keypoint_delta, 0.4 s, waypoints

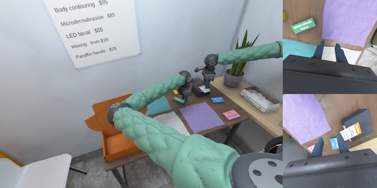R 423 666 840, 0 100 0, 2 0 100, 40. L 246 714 751, 11 99 2, 23 0 -97, 33. Base. Camera 856, -7 64 77, 99 12 0

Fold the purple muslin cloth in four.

R525609479514500507486499495 L507560517473502494473502494 B500500500
